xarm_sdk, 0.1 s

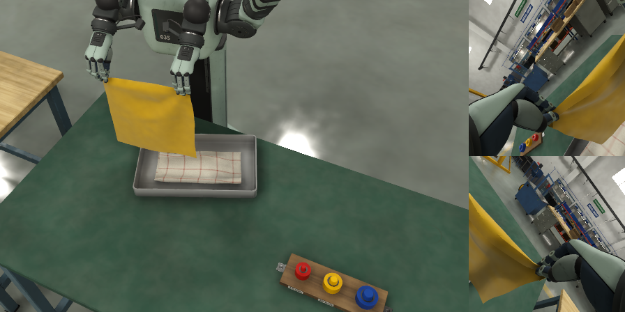R 489 -73 314, 21 0 -98, 98 -3 21, 0, tips 13 34 105, 18 43 106, 3 39 105, -11 38 102. L 493 139 315, 21 0 -98, -98 3 -21, 0, tips 14 -31 103, 18 -40 105, 3 -40 106, -10 -38 102. Base. Camera 1354 482 1159, -62 -14 -77, -23 97 0
right.set_servo_cartesian([489.4, -73.1, 314.0, 167.8, -0.1, 88.2])
right.set_gripper_position(0)
right.move_thumb(13.2, 34.1, 105.1)
right.move_index(18.0, 43.0, 105.8)
right.move_middle(3.0, 39.4, 105.3)
right.move_ring(-10.7, 38.0, 102.4)
left.set_servo_cartesian([493.0, 139.3, 315.0, -168.0, 0.3, -92.0])
left.set_gripper_position(0)
left.move_thumb(13.9, -30.7, 103.4)
left.move_index(18.0, -40.4, 104.9)
left.move_middle(3.0, -40.2, 106.2)
left.move_ring(-10.3, -38.1, 101.7)
base.move(0.0, 0.0, 0.0)

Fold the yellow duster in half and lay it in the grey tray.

right.set_servo_cartesian([490.1, -73.3, 313.7, 167.8, -0.1, 88.2])
right.set_gripper_position(5)
right.move_thumb(19.7, 76.1, 75.8)
right.move_index(14.6, 15.8, 89.7)
right.move_middle(4.4, 27.0, 96.8)
right.move_ring(-10.7, 37.9, 102.4)
left.set_servo_cartesian([494.7, 137.8, 315.3, -168.1, 0.3, -91.9])
left.move_thumb(18.4, -67.4, 80.2)
left.move_index(13.9, -15.2, 89.9)
left.move_middle(4.9, -26.3, 97.5)
left.move_ring(-10.3, -38.0, 101.7)
base.move(0.2, 0.0, 0.0)
